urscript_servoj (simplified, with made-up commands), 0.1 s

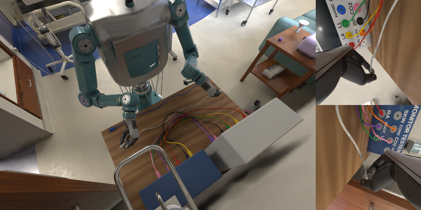R joints 16 24 -33 123 -33 -92 -3, 468 -301 875, 17 -80 -57, 98 22 0, 3, tips 15 33 124, 16 58 125, 7 44 65. L joints 19 23 -34 122 -34 -95 -4, 474 293 884, 16 80 -57, -98 19 0, 3, tips 16 -34 125, 16 -59 126, 7 -44 64. Torso joints 286. Base. Camera 728 -239 1582, -45 24 -86, 51 86 -3
right: servoj([0.2844, 0.4269, -0.5681, 2.1491, -0.5802, -1.6069, -0.0608])
right: rq_move(246)
right: set_thumb([0.015, 0.033, 0.124])
right: set_index([0.016, 0.058, 0.125])
right: set_middle([0.007, 0.044, 0.065])
left: servoj([0.3325, 0.3953, -0.5906, 2.1311, -0.5969, -1.6501, -0.0637])
left: rq_move(248)
left: set_thumb([0.016, -0.034, 0.125])
left: set_index([0.016, -0.059, 0.126])
left: set_middle([0.007, -0.044, 0.064])
set_torso([0.286])
set_base([0.000, 0.000, 0.0000])

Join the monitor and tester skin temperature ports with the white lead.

right: servoj([0.3659, 0.4612, -0.5645, 2.2011, -0.4424, -1.5840, -0.1655])
right: rq_move(254)
right: set_thumb([0.016, 0.039, 0.122])
right: set_index([0.017, 0.052, 0.123])
right: set_middle([0.006, 0.044, 0.063])
left: servoj([0.4049, 0.4401, -0.5605, 2.1841, -0.4302, -1.5921, -0.1843])
left: rq_move(255)
left: set_thumb([0.017, -0.044, 0.122])
left: set_index([0.017, -0.049, 0.123])
left: set_middle([0.007, -0.044, 0.063])
set_base([0.000, 0.000, -0.0001])
